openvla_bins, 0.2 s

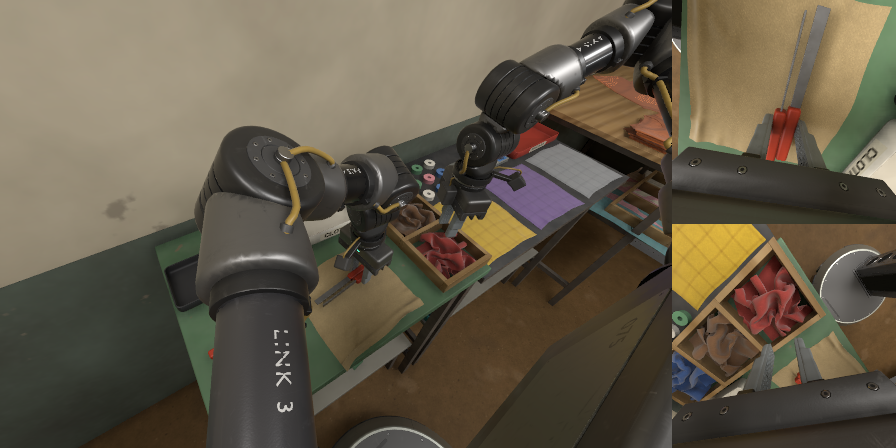R 243 2 654, -4 68 74, 13 73 -67, 29. L 55 110 688, -5 67 74, -65 -58 48, 30. Base. Camera 615, 5 -67 -74

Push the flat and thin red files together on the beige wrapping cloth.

128 128 128 128 128 128 66 130 133 131 128 131 131 36 128 128 128
